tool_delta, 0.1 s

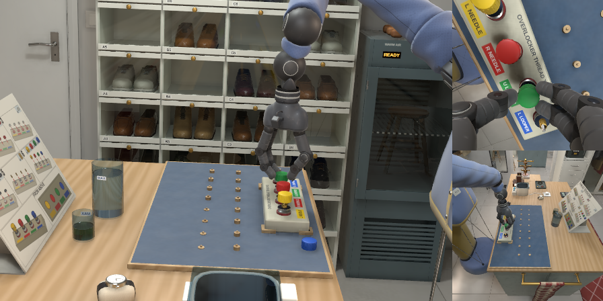R 161 511 1548, 0 100 1, -89 0 46, 24, tips 0 -25 177, 15 21 178, -15 22 179. Camera 610, 1 29 96, 100 -4 0

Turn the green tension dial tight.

R501500500501500547482t500520492i500488495m500485494
